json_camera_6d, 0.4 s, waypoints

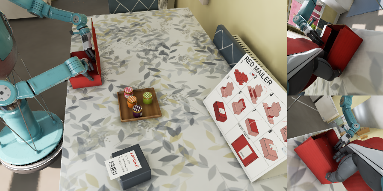R -271 -112 1184, 30 46 84, -23 -82 53, 50, tips 15 14 124, 21 80 126, 4 79 125. L -291 -229 1357, 37 64 67, -13 -68 72, 4, tips 19 -38 123, 21 -57 124, 4 -57 124. Base. Camera 831, -1 -70 -71
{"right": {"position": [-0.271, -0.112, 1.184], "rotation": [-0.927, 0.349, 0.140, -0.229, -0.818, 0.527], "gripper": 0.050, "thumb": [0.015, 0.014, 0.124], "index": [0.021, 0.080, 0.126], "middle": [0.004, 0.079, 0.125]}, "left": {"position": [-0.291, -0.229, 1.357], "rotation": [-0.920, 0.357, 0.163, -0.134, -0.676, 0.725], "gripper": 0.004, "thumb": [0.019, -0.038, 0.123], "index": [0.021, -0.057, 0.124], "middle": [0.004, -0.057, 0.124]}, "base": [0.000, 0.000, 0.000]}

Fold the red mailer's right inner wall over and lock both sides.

{"right": {"position": [-0.269, -0.107, 1.188], "rotation": [-0.928, 0.347, 0.139, -0.204, -0.782, 0.588], "gripper": 0.031, "thumb": [0.015, 0.021, 0.124], "index": [0.021, 0.074, 0.125], "middle": [0.004, 0.075, 0.125]}, "left": {"position": [-0.292, -0.225, 1.363], "rotation": [-0.923, 0.350, 0.158, -0.135, -0.682, 0.719], "gripper": 0.000, "thumb": [0.025, -0.054, 0.116], "index": [0.020, -0.049, 0.121], "middle": [0.004, -0.053, 0.122]}, "base": [0.000, 0.000, 0.000]}
